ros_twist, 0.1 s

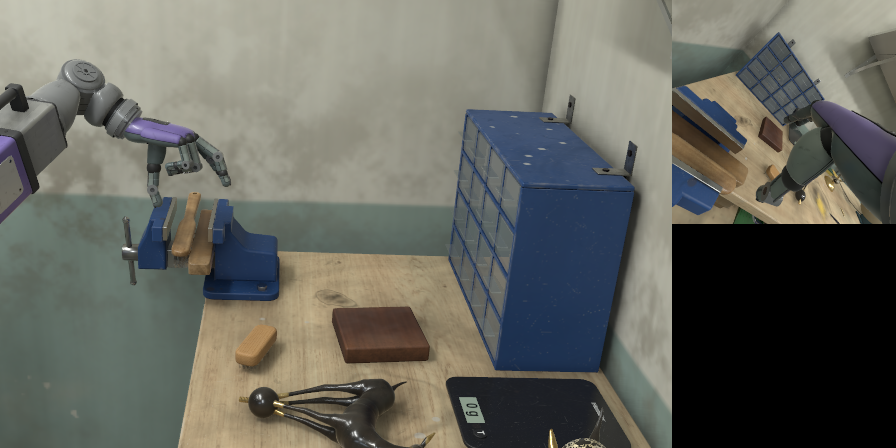R 640 64 1082, 10 -37 -92, 68 -65 34, 93, tips 15 -10 122, 24 103 119, 6 105 123, -9 32 79, -18 32 71. Camera -183 -943 1554, 71 60 -37, 67 -74 6

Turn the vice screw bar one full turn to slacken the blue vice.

twist: {linear: {x: -0.033, y: 0.217, z: -0.028}, angular: {x: -0.21, y: -0.67, z: 0.10}}
gripper: {position: 0.093}
thumb: {thumb_x: 0.000, thumb_y: 0.000, thumb_z: 0.000}
index: {index_x: 0.000, index_y: 0.000, index_z: 0.000}
middle: {middle_x: 0.000, middle_y: 0.000, middle_z: 0.000}
ring: {ring_x: 0.000, ring_y: 0.000, ring_z: 0.000}
little: {little_x: 0.000, little_y: 0.000, little_z: 0.000}
